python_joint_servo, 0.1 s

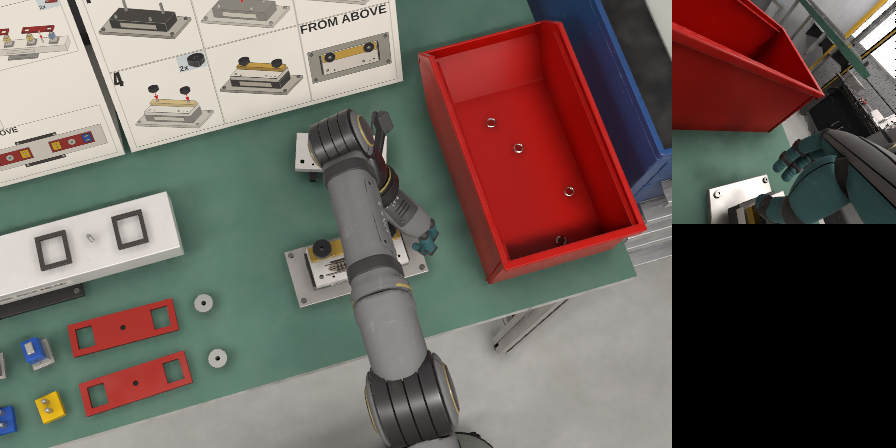R joints -13 41 -19 61 -12 108 138, 486 -56 75, 0 0 -100, -81 -59 0, 28, tips 18 21 104, 20 62 106, 6 62 106. Torso joints 408. Base. Camera 172 149 1264, 28 -9 -95, -29 -96 1
arm.servo_j([-0.219, 0.714, -0.328, 1.070, -0.203, 1.882, 2.415])
arm.gripper.move(0.028)
arm.move_thumb(0.018, 0.021, 0.104)
arm.move_index(0.020, 0.062, 0.106)
arm.move_middle(0.006, 0.062, 0.106)
torso.move(0.408)
base.move(0.000, 0.000, 0.000)

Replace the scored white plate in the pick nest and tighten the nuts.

arm.servo_j([-0.237, 0.727, -0.322, 1.049, -0.192, 1.899, 2.438])
arm.gripper.move(0.033)
arm.move_thumb(0.015, 0.016, 0.105)
arm.move_middle(0.006, 0.062, 0.105)
